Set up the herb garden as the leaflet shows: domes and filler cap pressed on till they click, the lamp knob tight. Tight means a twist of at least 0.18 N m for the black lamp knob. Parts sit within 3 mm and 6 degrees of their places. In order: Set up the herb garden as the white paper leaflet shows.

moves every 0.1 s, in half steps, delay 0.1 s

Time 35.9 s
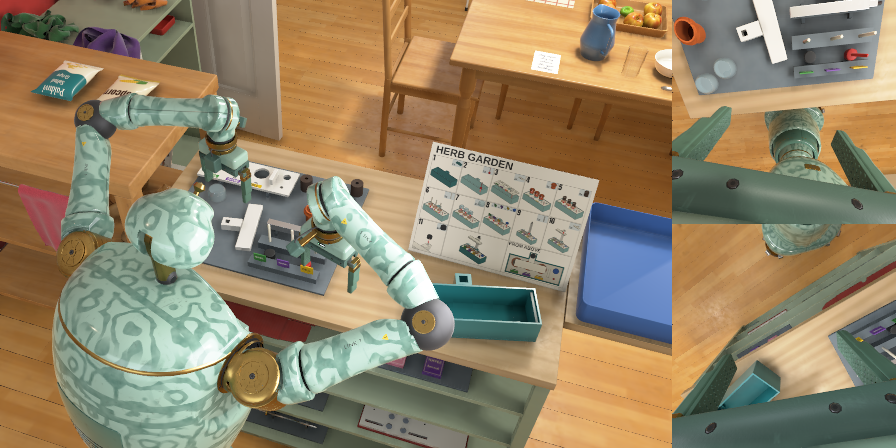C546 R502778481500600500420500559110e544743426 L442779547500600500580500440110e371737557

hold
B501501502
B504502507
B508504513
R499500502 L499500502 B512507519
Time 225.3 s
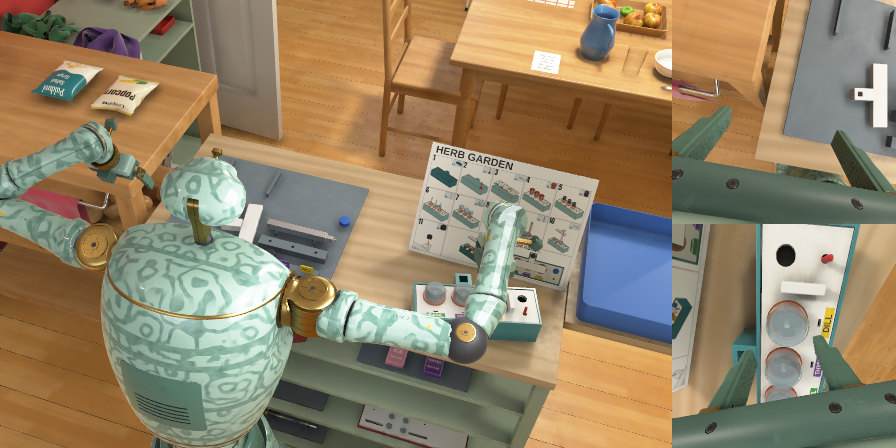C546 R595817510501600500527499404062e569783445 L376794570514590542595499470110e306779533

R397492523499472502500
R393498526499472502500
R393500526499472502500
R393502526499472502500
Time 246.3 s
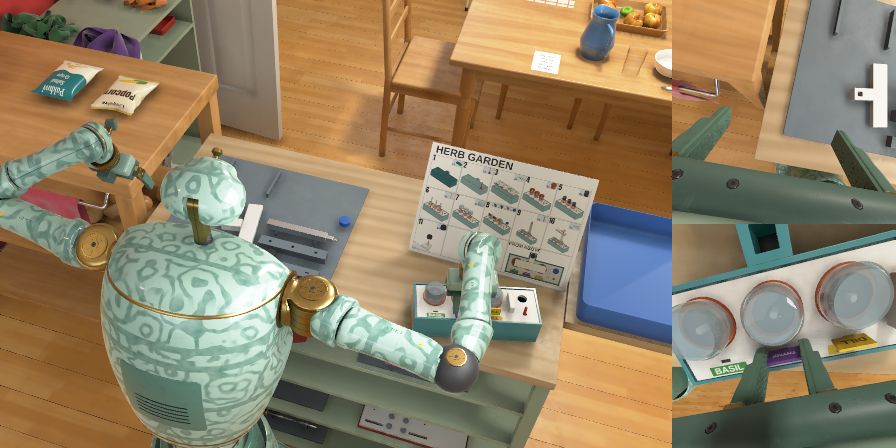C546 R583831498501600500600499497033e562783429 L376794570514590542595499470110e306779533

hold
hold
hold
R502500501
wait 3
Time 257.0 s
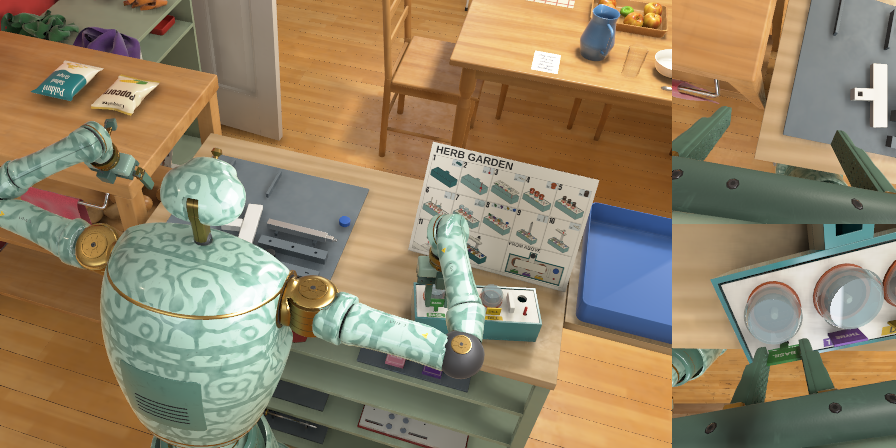C546 R567827500500599486600500496033e566782437 L376794570514590542595499470110e306779533

R499502493518500499500
R499502493521500498500
R500502496513500500500
hold
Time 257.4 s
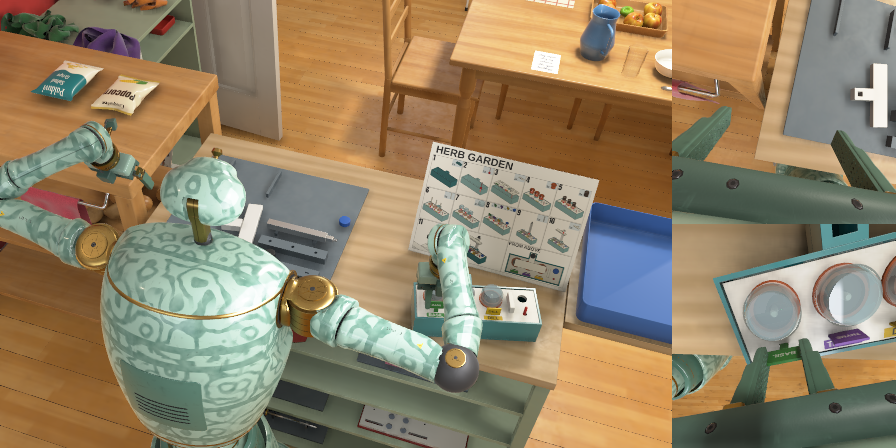C546 R567828499501600499600499496033e562783430 L376794570514590542595499470110e306779533

hold
hold
R498512499
R498522499
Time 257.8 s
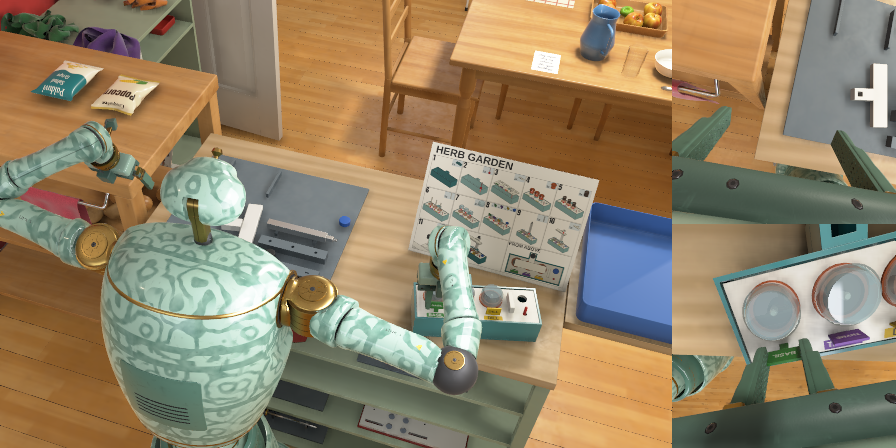C546 R567828499501600499600499496033e562783428 L376794570514590542595499470110e306779533

R500516500
hold
hold
R501500498500500500512
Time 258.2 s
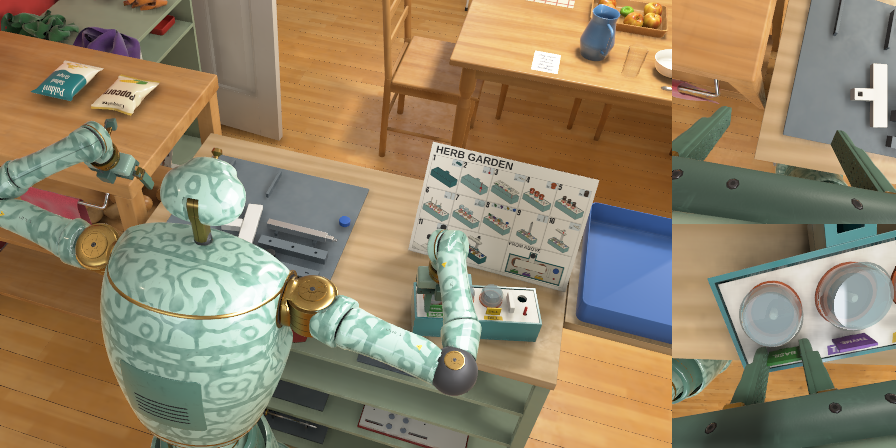C546 R566831499501600499600499496033e562783428 L376794570514590542595499470110e306779533

hold
hold
hold
R498484499
R498454499e504502506
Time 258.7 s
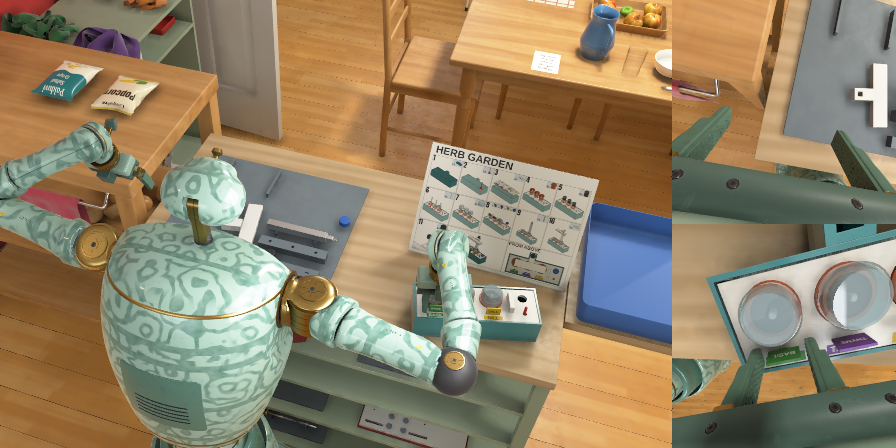C546 R567831499501600499600499496045e561783428 L376794570514590542595499470110e306779533

R492434512500504500500
R477432536500512500500
R462448559500520500500
R451472579499528502500
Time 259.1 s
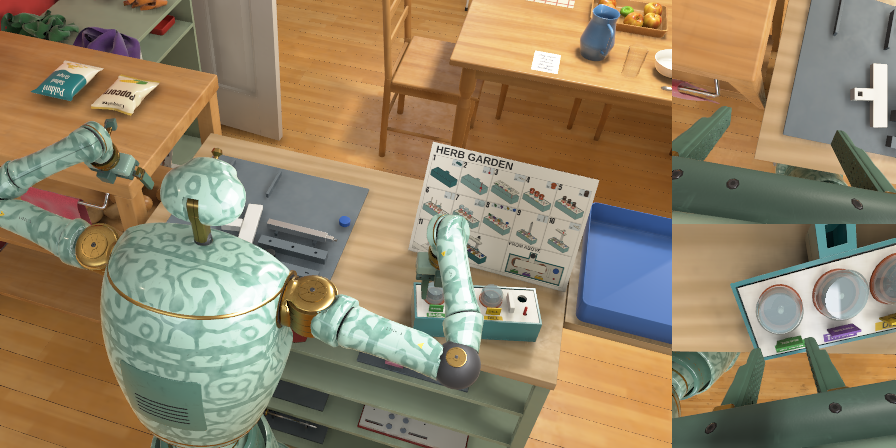C546 R564819502501600500600499492045e564783433 L376794570514590542595499470110e306779533

R445492587499532502500
R444504589500532500500
R444512589500530500500
R443520590500530500500
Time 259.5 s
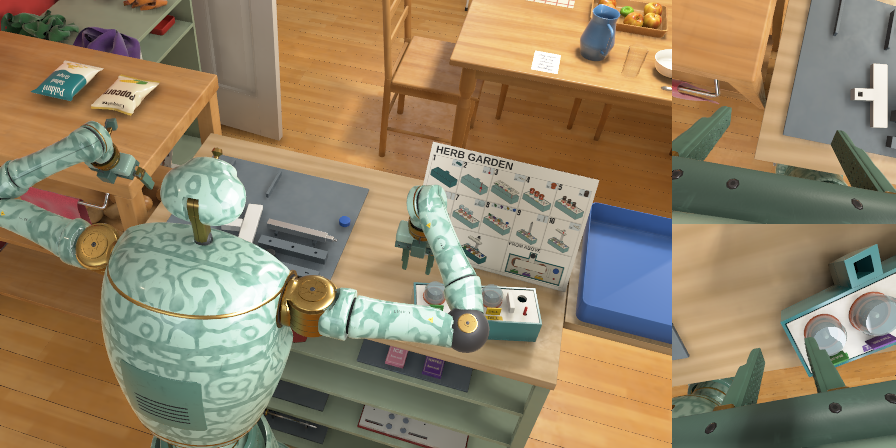C546 R553816521500600499595499470045e571783455 L376794570514590542595499470110e306779533

R444524589502530501500
R444526589502532501500
R447526588502532501500
R446526589502530501500
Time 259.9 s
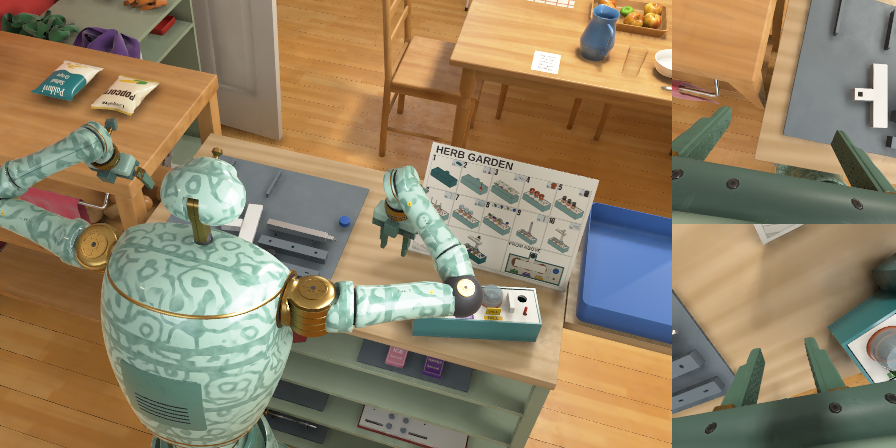C546 R541821540500600499586499449045e571785478 L376794570514590542595499470110e306779533

R444526589503530499500
R444524589503532499500
R444526589502532501500
R447526588502530501500
